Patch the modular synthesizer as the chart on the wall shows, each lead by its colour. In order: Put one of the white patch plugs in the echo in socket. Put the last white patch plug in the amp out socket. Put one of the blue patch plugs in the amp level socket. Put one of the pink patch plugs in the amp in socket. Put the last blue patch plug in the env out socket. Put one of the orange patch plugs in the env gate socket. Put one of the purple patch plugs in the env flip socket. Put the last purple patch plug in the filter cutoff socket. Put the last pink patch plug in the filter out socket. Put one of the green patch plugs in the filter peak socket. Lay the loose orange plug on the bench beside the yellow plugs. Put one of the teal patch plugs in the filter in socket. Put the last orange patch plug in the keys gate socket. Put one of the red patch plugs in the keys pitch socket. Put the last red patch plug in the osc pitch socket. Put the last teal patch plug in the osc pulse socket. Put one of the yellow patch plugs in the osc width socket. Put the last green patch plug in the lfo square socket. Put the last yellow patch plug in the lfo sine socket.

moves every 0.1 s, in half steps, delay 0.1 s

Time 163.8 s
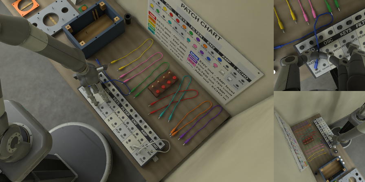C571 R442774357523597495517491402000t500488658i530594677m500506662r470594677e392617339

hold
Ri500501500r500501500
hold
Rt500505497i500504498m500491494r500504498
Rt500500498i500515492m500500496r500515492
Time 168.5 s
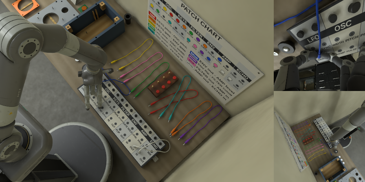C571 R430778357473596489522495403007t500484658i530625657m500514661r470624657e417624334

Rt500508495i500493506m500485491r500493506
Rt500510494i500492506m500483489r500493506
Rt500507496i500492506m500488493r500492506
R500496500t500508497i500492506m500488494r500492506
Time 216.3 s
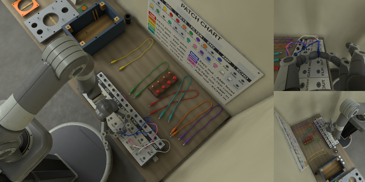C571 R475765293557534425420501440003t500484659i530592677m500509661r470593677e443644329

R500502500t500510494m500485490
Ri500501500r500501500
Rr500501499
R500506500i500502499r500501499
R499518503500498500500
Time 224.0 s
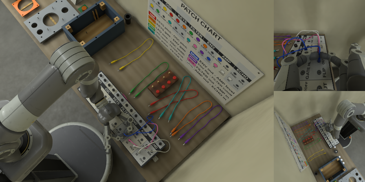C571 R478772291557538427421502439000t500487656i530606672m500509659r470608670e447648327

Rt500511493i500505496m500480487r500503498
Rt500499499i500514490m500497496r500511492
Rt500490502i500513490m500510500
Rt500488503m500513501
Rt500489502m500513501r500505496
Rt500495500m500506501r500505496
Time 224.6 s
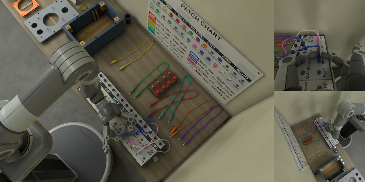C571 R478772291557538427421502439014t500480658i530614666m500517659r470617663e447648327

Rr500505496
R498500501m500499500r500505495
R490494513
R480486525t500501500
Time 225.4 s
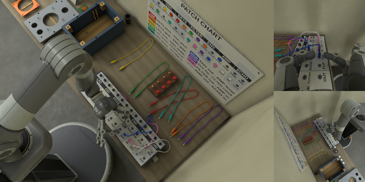C571 R473764298557538427421502439023t500476658i530614666m500522660r470625657e441642329

R545412516516482502500e460400417
R554430506526470505500e458400390
R561436502528462506500e447406379
R566438504527460509500
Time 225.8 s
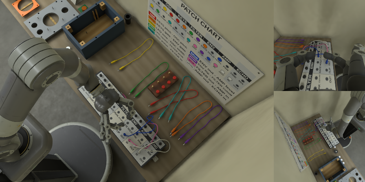C571 R482746303565547440430507429023t500476658i530614666m500522660r470625657e432620311

R571440506525458509500i500506495
R575440505519456510500
R577444504513454510500
R581466504506450515500
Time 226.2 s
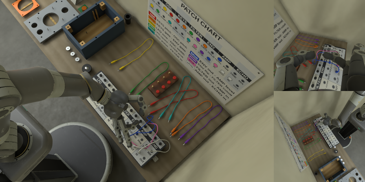C571 R498733304575560472453517413023t500476658i530615665m500522660r470624657e416604288

R584498501500448522500i500505496
R572528497493448526500
R552548494488450529500i500505496
R535550495488454524500i500505496
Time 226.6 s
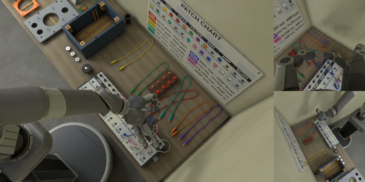C571 R515731305571571499487512402023t500476658i530618663m500522660r470624657e414603279

R525544497489462522500i500505496
R520540496488468520500i500505496
R520538503488466518500
R521538498487466516500
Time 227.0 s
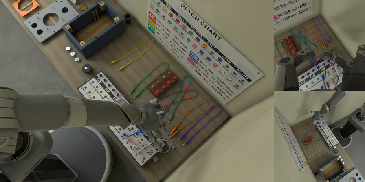C571 R521741305556582511516503401023t500476658i530623659m500522660r470624657e423607282

R522538496485466517500i500502498e540530546
R524542495480462521500e545538549
R525546499477456522500e552548548
R525548499474454521500e551554546
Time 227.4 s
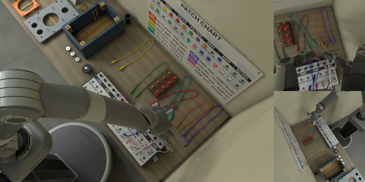C571 R526750304540591514543495410023t500476658i530623659m500522660r470624657e432614292

R525546499471454520500e549556547
R523546499469456519500
R524546501469456519500
R523546504467458520500
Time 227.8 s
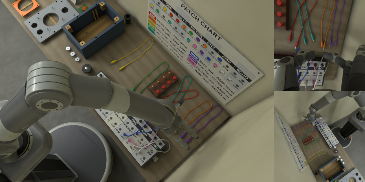C571 R530760304523597506570488430023t500476658i530623659m500522660r470624657e443627302

R522544502464460519500
R523546504464460517500
R523544504464462517500
R519538503467470513500
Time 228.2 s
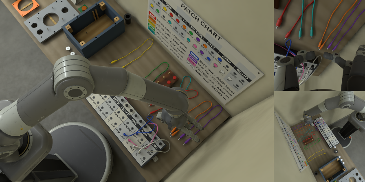C571 R536771304508598483592486464023t500476658i530623659m500522660r470624657e451644314

R514530503472478511500
R507516501485488506500
R500504500496496500500
hold
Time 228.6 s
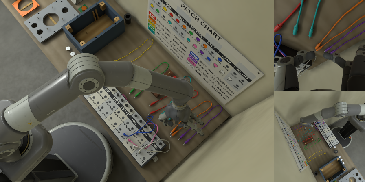C571 R539778304504594465598490483023t500476658i530623659m500522660r470624657e455658322

hold
R500518496497500503500
R499536487495500504500
R499544486495502504500
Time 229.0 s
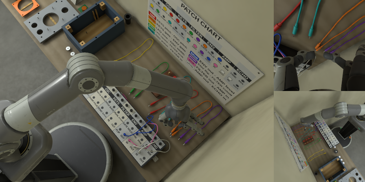C571 R539779303504593464598490484023t500476658i530623659m500522660r470624657e455659323

R497542486495502504500
R498536490
R500526496498500501500
R499516498
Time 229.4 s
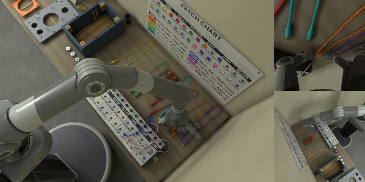C571 R538787301501592461598492483023t500476658i530623659m500522660r470624657e458667323

R500512500
hold
hold
Rm500501502
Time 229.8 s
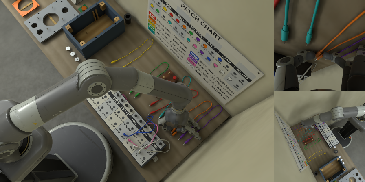C571 R538790300501592460598492484022t500476657i530623659m500521659r470624657e458669323

Rt500503501i500502498m500497502
Rt500504500m500496501
Rt500505500m500496501
Rt500504500m500496501
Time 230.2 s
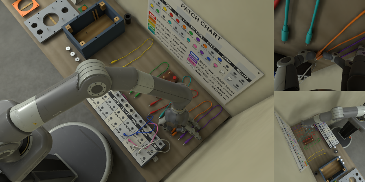C571 R538790300501592460598492484019t500477658i530623659m500520659r470624657e458669323

Rm500496501
R499504498t500503500m500496500
Rt500499500m500500501
Rt500501499i500501499m500496498r500498502
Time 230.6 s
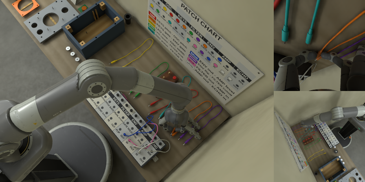C571 R538790301501592460598492484010t500481658i530622659m500514660r470624657e458669323

Ri500499500r500495504
R499500498t500502499i500499501r500494505
R499496498t500502500i500499501r500494505
R499490498m500497499
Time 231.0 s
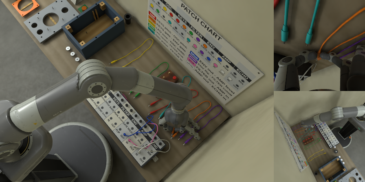C571 R538790300501592460598492484006t500482657i530620661m500512658r470620660e458669323

R500482500t500503499i500499501m500496499r500496503
R500476500t500503499i500498502m500496499r500495503
R500474500t500504498i500496503m500495498r500492505
R500472500t500505498i500494505m500494497r500492505
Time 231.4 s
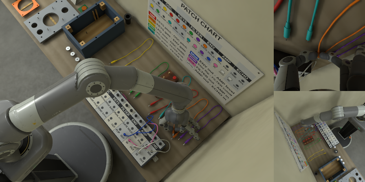C571 R538788300501592460598492484004t500483657i530620662m500510658r470616664e457666323

R500474500i500493505m500493497r500493505
R500484500t500505498i500492506r500493504
Rr500492505
Rt500506497i500495503m500492496r500492504
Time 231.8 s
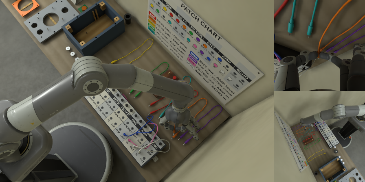C571 R538782300501592460598492483004t500483657i530612667m500511659r470607670e456663323

R500500500i500499501r500492504
R500496500t500507497m500490495
R500482500t500509496i500498501m500487493
R498460501502502499500t500509495i500499501
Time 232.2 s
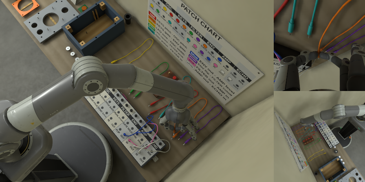C571 R538782300501592460598492483004t500484658i530608670m500511659r470597675e456663323

R495426498512508491500i500499501m500486492
R491398495524518484500t500511494i500499501m500485491
R486392493533526476500t500511493i500501499m500484490e451378457
R484402491538530472500t500512493i500502498m500483490r500501499e442380448
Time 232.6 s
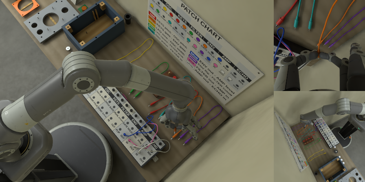C571 R537767300504595468596488476003t500484659i530607671m500510660r470595676e451648319

R484406493539532469500i500502498r500501500e436388437
R484406493541536467500i500497502m500484491r500499500e428394434
R482404492540538465500t500511493i500493504m500486492r500498501
R483400494537538464500t500512492i500494503m500485491
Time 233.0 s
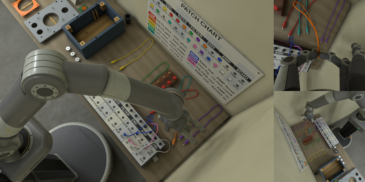C571 R534745299524597494582477448003t500484659i530607670m500510659r470596676e437622307

R481398495536538462500t500510493i500497501m500487492
R481392497535540458500i500497501
R479386496533542454500t500511493i500496502m500486492
R480390497530540458500t500513492i500495502m500483490
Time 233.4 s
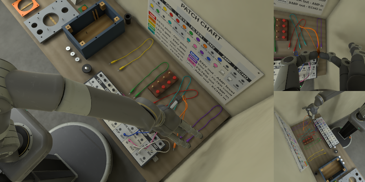C571 R531722298553584509554474420003t500484659i530600674m500510659r470594676e415604293

R483404496524534463500t500515490i500496502m500480488
R487414499521528466500t500517488i500497501m500478485
R488408498520530464500i500499500m500477484r500501500
R487392501522532459500t500519488i500501500m500475484r500502499
